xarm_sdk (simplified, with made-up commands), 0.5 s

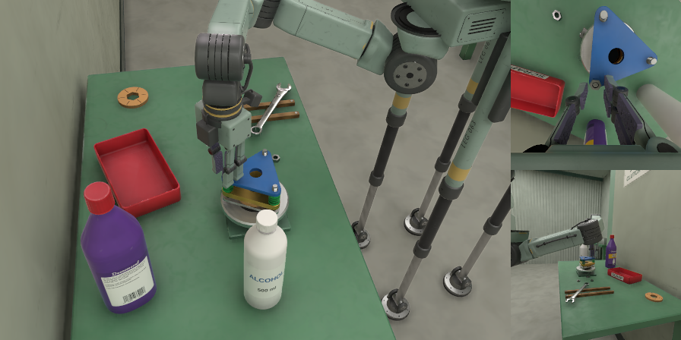R 693 155 144, 0 -1 -100, -48 88 0, 27. Base. Camera 847 765 816, -22 -64 -73, -95 31 2
arm.set_servo_cartesian([693.3, 155.2, 144.2, -179.8, -0.4, -151.2])
arm.set_gripper_position(193)
base.move(0.0, 0.0, 0.0)

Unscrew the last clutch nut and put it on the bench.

arm.set_servo_cartesian([692.6, 149.2, 143.3, -179.9, -0.1, -213.5])
base.move(-0.1, 0.0, 0.0)
